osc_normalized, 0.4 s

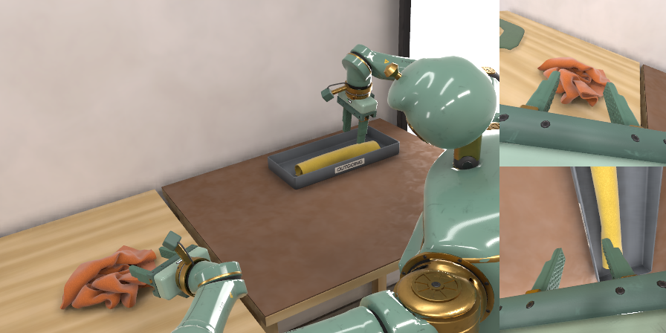R 477 -535 981, 14 -11 -98, 80 -57 18, 54. L 653 145 987, 95 -25 -20, -26 -97 0, 63. Base. Camera -7 833 1653, 46 -76 -46, -88 -47 -10

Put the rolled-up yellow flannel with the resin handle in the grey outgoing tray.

[-0.152, 0.114, 0.069, 0.001, 0.001, -0.006, 0.01, 0.000, 0.000, 0.000, 0.000, 0.000, 0.000, -0.15, 0.000, 0.000, 0.000]
